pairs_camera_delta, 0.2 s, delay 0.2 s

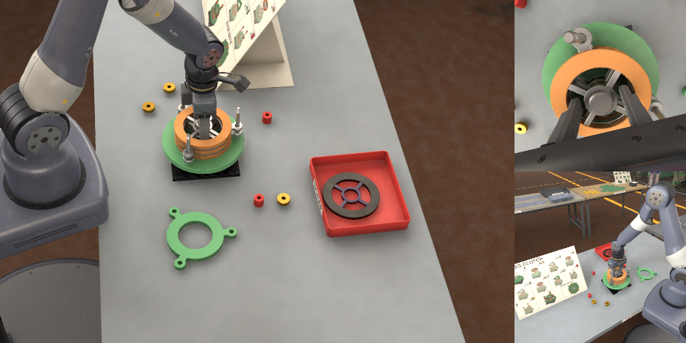R -119 -104 1872, -4 64 77, 15 76 -63, 52. Base. Camera 2277, 5 -64 -77

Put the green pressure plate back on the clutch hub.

position x=+2 y=-13 z=-17 | base forward=+0 left=+0 turn_left=+0.0
